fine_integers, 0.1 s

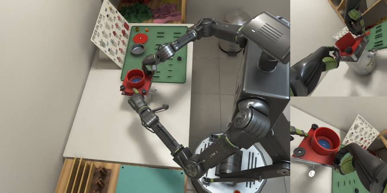R 560 -146 932, 1 1 -100, 97 -24 1, 20, tips 15 28 124, 24 63 126, 7 63 125, -10 43 55, -22 42 51. L 584 35 896, 41 -40 -82, -59 57 -57, 0, tips 33 -78 95, 29 -110 121, 5 -40 64, -10 -38 58, -22 -37 55. Base. Camera 199 757 2087, 24 -52 -82, -95 -29 -9
55984,-14566,93194,24717,19378,240,2004,1535,2806,12407,2382,6282,12553,670,6339,12518,-1010,4339,5549,-2214,4158,5056,58395,3514,89577,-10981,25737,-8066,0,3268,-7808,9458,2885,-11009,12136,547,-4001,6360,-977,-3803,5836,-2226,-3736,5466,0,0,0

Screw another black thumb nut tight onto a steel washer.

56061,-14592,92776,24745,19400,-41,508,1637,3922,12109,2252,5593,12355,664,5834,12318,-1022,4364,5539,-2180,4157,5049,58398,3507,89573,-10984,25740,-8068,0,3267,-7800,9459,2830,-11000,12102,544,-4003,6351,-978,-3809,5825,-2202,-3761,5502,-8,13,1
